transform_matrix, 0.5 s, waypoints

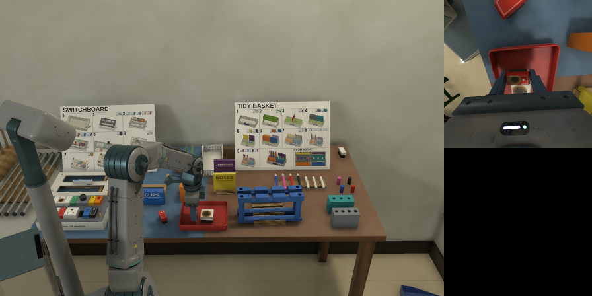R 393 310 43, 0 0 -100, 48 88 0, 49. Base. Camera -20 -776 1064, 37 76 -54, 89 -46 -2
matrix: -0.877 0.481 0.005 0.393 0.481 0.877 -0.001 0.310 -0.004 0.002 -1.000 0.043; gripper: 0.049
base: 0.000 0.000 0.000

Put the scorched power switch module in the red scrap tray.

matrix: -0.873 0.488 0.004 0.393 0.488 0.873 -0.001 0.310 -0.004 0.001 -1.000 0.027; gripper: 0.064
